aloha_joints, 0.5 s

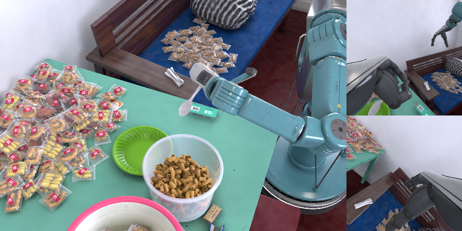R joints 111 8 -77 88 61 -96 75, 567 25 281, 0 0 -100, 100 0 0, 96, tips 15 -12 123, 21 106 124, 4 106 125. L joints -33 66 69 104 127 -74 -10, 389 438 269, 5 -64 -76, -94 22 -25, 0, tips 17 -36 106, 19 -55 108, 6 -43 70. Torso joints 208. Camera 160 1269 1085, 25 -61 -75, -93 -38 1
[-0.576, 1.151, 1.201, 1.814, 2.224, -1.291, -0.174, 0.00, 0.017, -0.036, 0.106, 0.019, -0.055, 0.108, 0.006, -0.043, 0.070, 1.936, 0.133, -1.351, 1.532, 1.066, -1.681, 1.314, 1.00, 0.015, -0.012, 0.123, 0.021, 0.106, 0.124, 0.004, 0.106, 0.125, 0.208]

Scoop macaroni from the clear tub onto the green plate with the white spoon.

[-0.615, 1.153, 1.282, 1.619, 2.145, -1.258, 0.040, 0.00, 0.017, -0.039, 0.104, 0.019, -0.051, 0.106, 0.006, -0.043, 0.069, 1.934, 0.134, -1.352, 1.532, 1.065, -1.680, 1.314, 1.00, 0.015, -0.012, 0.123, 0.021, 0.106, 0.124, 0.004, 0.106, 0.125, 0.209]
